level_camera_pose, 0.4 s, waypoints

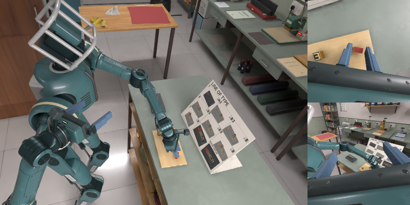R -138 559 508, 57 7 82, 81 -22 -55, 110. L 220 1028 676, 43 90 -10, -25 0 -97, 31. Base. Camera 1083, 7 71 71, 100 -9 0
R466640377557507582581478445110 L555757419543590490475500403031 B500500500

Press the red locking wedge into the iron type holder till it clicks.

L555759419
